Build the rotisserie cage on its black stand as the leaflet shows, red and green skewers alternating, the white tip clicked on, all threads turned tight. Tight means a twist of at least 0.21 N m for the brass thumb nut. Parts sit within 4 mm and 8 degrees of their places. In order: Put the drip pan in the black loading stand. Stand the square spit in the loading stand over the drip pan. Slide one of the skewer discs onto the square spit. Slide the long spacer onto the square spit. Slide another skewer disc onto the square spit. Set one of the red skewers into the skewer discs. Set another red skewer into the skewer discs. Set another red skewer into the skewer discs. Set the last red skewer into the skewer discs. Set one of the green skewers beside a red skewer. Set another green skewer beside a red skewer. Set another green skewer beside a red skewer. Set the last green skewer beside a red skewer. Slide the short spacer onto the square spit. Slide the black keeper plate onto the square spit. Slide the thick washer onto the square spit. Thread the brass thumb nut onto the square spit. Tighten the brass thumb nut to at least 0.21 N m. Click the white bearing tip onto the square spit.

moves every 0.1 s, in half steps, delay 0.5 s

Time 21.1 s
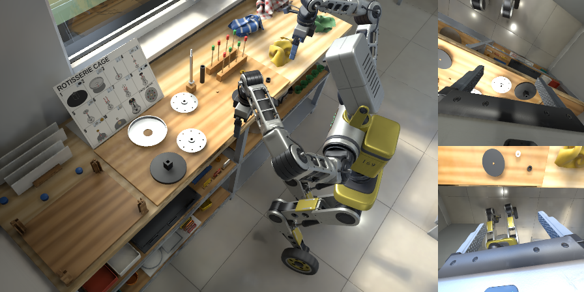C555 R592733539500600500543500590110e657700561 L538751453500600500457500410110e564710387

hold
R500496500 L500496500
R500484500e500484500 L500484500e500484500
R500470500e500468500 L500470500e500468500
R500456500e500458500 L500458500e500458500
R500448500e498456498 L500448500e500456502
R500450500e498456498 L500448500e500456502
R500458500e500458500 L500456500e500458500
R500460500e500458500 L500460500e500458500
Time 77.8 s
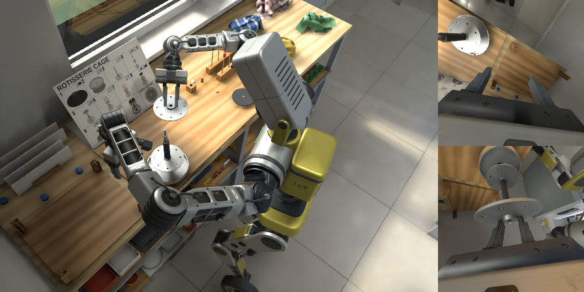C555 R470745467501564424600500501029e540720529 L442746401500600500459500409080e481692340

R502502479
R501504455
R501506434e485492485
R501508424e482494481
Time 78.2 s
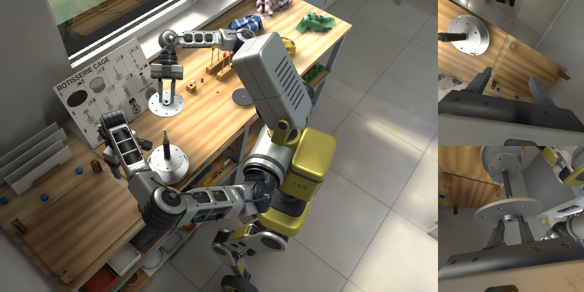C555 R468740465500564423600500501029e536717526 L442746401500600500459500409080e481692340

R501508426e480498480
R501510436e482498481
R501510457
R501510475
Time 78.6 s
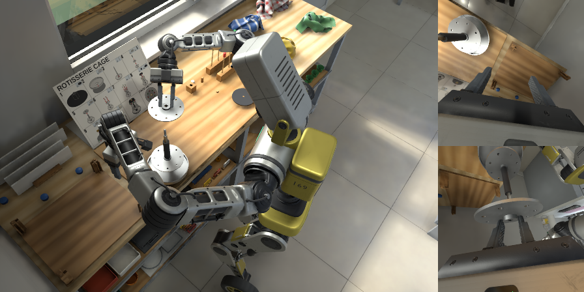C555 R468741457501564423600500501029e534717524 L442746401500600500459500409080e481693340

R500516488
R501522494
R500532498
R500540502
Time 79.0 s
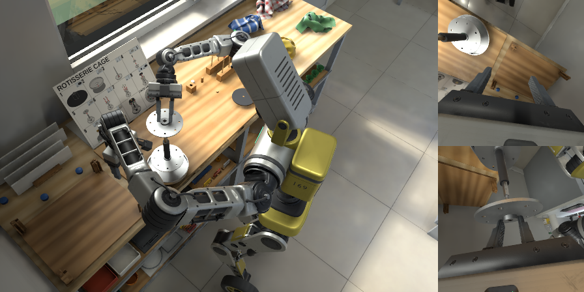C555 R468743443500564424600500501029e531716520 L442746401500600500459500409080e481693340

R500540502
R500534500
R500536500
R500540500
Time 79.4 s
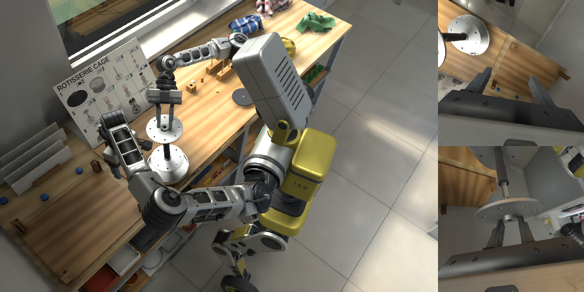C555 R468748441500564423600500501029e530719520 L442746401500600500459500409080e481693340

R500536500
R500526502
R500514502
hold
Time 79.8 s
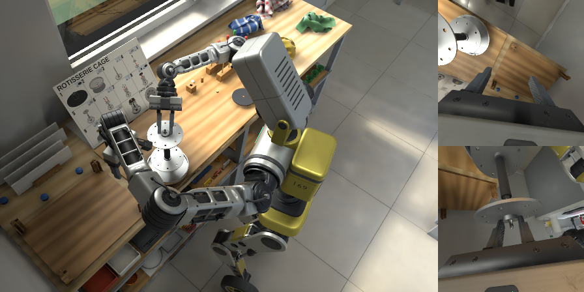C555 R468757441500564423600500501029e530723520 L442746401500600500459500409080e481693340

hold
R502500500500500500511
hold
R500500500
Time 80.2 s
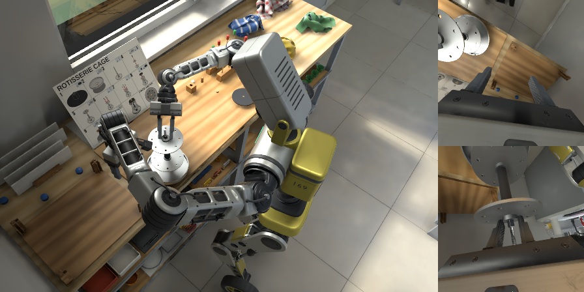C555 R468763442500564423600500501029e530726521 L442746401500600500459500409080e481693340

hold
R498498502 L502500500500498498500
R500484518 L510500498502490491500
R500468539e515476513 L518500498505478483500
R505456564504500499500e525470522 L530498496509462474500
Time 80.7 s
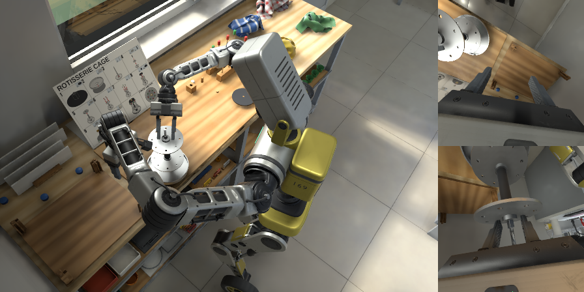C555 R468763442500564423600500501040e530726521 L442746401500600500459500409080e481693340

R511454584510500500490e532470526 L540498496511452465500
R526474597520500500500e541470532 L542498496512450461500e502528469
R541500602529500500500e550468535 L542498496512450461500e499542464
R548512605535500499500 L540496496512448461500e504542458
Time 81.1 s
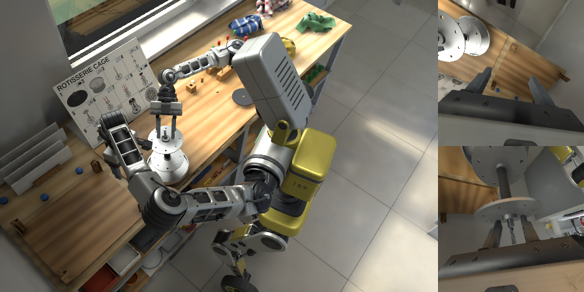C555 R468762443500564423600500501040e530726521 L443746400503600501462502408080e481693340

R550514604536498499500 L540496498512448461500e512534457
R550514604536498499500 L538496498512448461500e515542452
R550512606536500499500 L536496499510450461500e520546449
R548512607537500501500 L536494499510450461500
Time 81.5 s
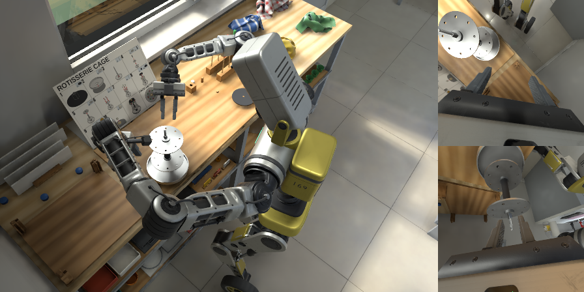C555 R471753460500570429600500500030e537719527 L451746400524596513496514401080e481697336

R548512607537498501500 L536494499512448461500
R548510607536500499500 L532494498513450463500
R548510607536500499500 L528494496511454465500
R548510607536500499500 L520496498507466474500
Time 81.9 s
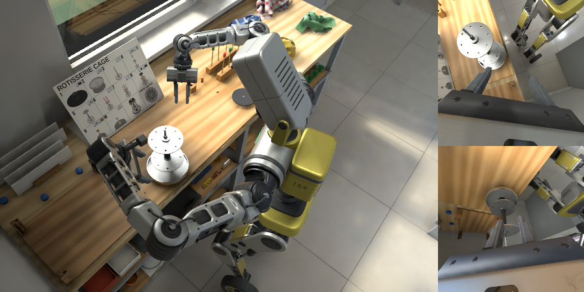C555 R483757486500588452600500501030e553712535 L460745399543582538544518412080e484708323

R548510607536500499500e553496512 L512498500505478483500
R548508609537500501500 L506498501
R548506607537500501500 L502500500502498498500
R548506607536500499500
